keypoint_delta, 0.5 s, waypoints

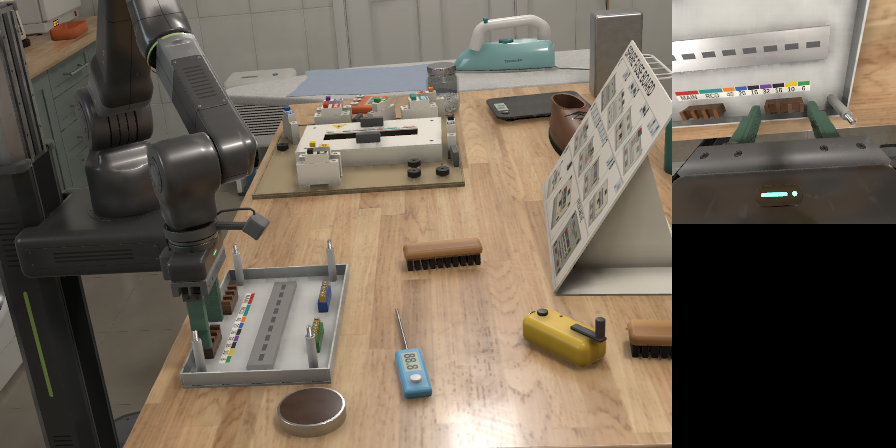R -224 561 1043, 0 100 0, -9 0 -100, 62. Base. Camera 1460, -4 38 92, 100 10 0

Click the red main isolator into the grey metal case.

R508416541494500495505500504 B500500500
